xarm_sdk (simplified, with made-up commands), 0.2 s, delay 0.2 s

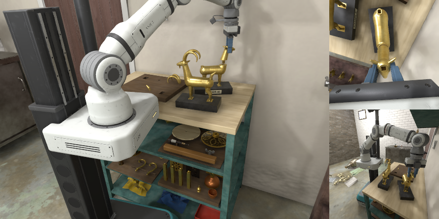R 414 613 226, 0 0 -100, -24 97 0, 29. Base. Camera 451 -588 497, -28 84 -46, 96 29 -6
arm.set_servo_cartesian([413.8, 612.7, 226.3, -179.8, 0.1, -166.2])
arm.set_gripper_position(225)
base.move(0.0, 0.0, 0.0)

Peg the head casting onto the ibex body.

arm.set_servo_cartesian([412.3, 611.1, 215.4, -180.2, 0.4, -166.2])
arm.set_gripper_position(97)
